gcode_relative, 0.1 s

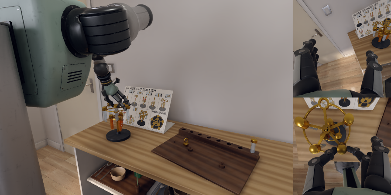R 516 -2 1040, 34 -9 -94, -16 -99 4, 22, tips 0 -21 145, 23 79 145, 0 18 147, -23 78 145. L 424 412 1217, 89 -24 -38, -40 -81 -43, 126, tips 0 76 145, 23 -74 147, 0 -74 147, -23 -74 147. Base. Camera -352 -468 1345, 92 29 -26, 29 -96 -3

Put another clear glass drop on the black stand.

T1 G91 G1 X0.0 Y-0.4 Z-5.2 A0.0 B0.0 C0.0 S7.1
